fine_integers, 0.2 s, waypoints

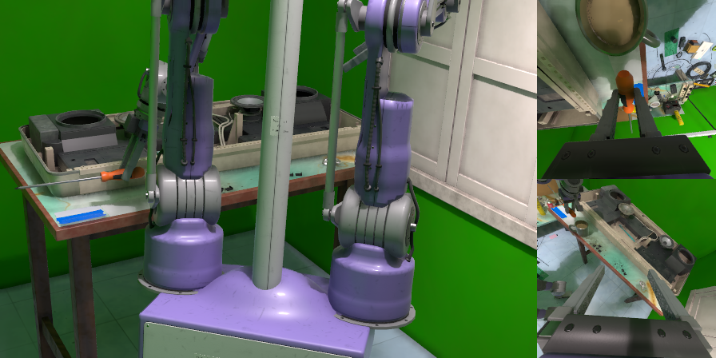R 444 -52 349, 26 73 -63, 96 -15 22, 80. L 227 431 86, -25 33 -91, -79 -61 0, 25. Camera -1239 -257 740, 90 21 -38, 24 -97 3
44359,-5199,34943,-18361,-17460,-10659,8000,22711,43059,8574,-26024,12736,5652,2508

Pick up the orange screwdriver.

44396,-5184,34935,-18367,-17459,-10657,8000,23317,42568,13683,-26106,12761,5411,147
